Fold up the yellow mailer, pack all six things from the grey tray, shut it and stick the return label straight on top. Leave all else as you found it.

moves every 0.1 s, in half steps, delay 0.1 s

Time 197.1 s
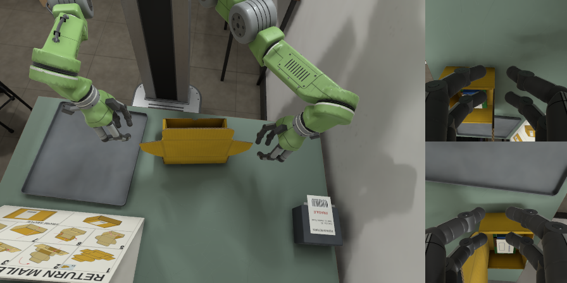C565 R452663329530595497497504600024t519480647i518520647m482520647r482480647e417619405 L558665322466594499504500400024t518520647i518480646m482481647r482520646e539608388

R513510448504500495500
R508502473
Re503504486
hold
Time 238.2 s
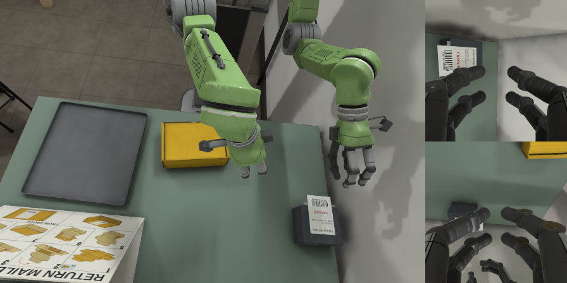C565 R539633300537593503492500600012t518486646i518514646m482514646r482487646e500592372 L599637291518565426495425434026t518521646i518479647m482479647r482521647e586635404

R499554503e499550498 L498552501e499546503
R499552503e501550497 L499550503e500548500
R498546504e501548497 L498546504e500548500
R498540504e501542497 L498542504e501544497
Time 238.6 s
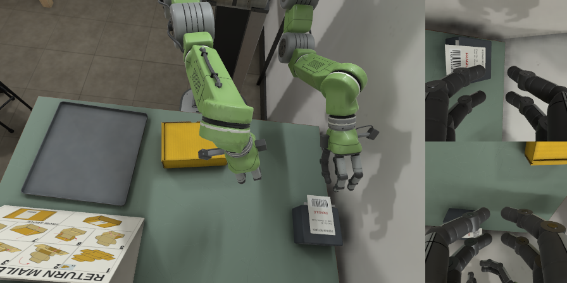C565 R539644300537593503492500600012t518486646i518514646m482514646r482487646e500603372 L599648291518565426495425434026t518521646i518479647m482479647r482521647e586645404

R498540504e501540497 L499540503e501542497
R498538501e499540496 L499538503e499540496
R498540501e499542496 L498540501e501540497
R498540501e501542497 L498540501e501542497
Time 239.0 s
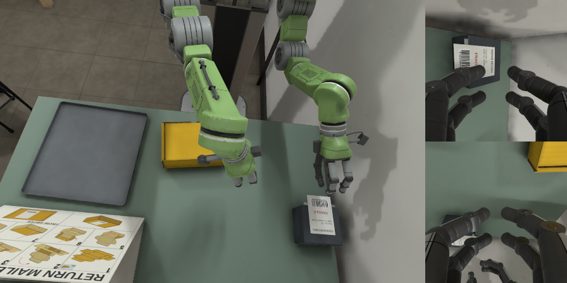C565 R539653300537593503492500600012t518486646i518514646m482514646r482487646e500612372 L599657291518565426495425434026t518521646i518479647m482479647r482521647e586654404

R499540503e501540497 L499538503e501542497
R499538503e501540497 L499538503e501542497
R498534504e501536497 L499534503e499538496
R498522504e501528497 L498522501e500532493
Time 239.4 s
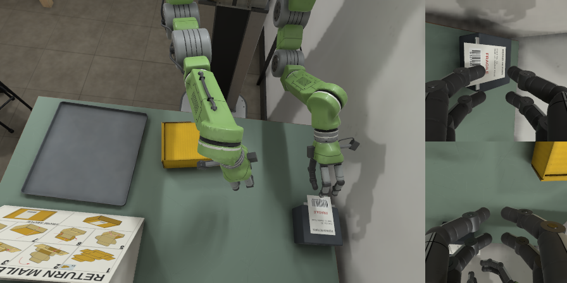C565 R539663300537593503492500600012t518486646i518514646m482514646r482487646e500622372 L599667291518565426495426433026t518521646i518479647m482479647r482521647e586665404

hold
R499500503
hold
hold
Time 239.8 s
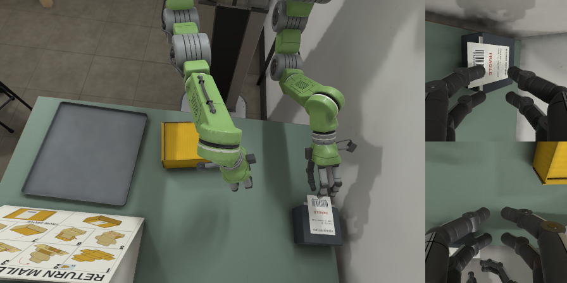C565 R539664300537593503492500600012t518486646i518514646m482514646r482487646e500624372 L599667291518565426495425434026t518521646i518479647m482479647r482521647e586667403

hold
L506516508496500501500
L513534513491500501500
L518546516487500502500
